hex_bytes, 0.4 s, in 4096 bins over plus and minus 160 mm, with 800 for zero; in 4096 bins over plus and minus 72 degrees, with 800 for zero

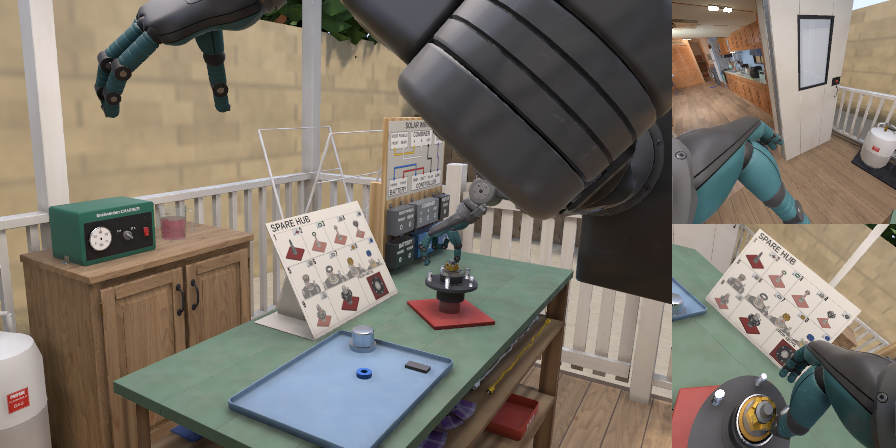R 290 412 1445, 0 100 0, -92 0 39, 58, tips 10 11 124, 24 84 125, 6 85 125, -10 40 66. L -174 -3 593, -28 88 39, 85 5 52, 96, tips 15 12 123, 21 -106 124, 4 -106 125, -13 -107 122. Base. Camera 1421, 0 21 98, 100 -2 0

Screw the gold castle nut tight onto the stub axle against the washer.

9277FB7F98008008005168377F17FA8008008008008008008008008008008008008008008000008008008008008008008008008008008008007FF8007FF
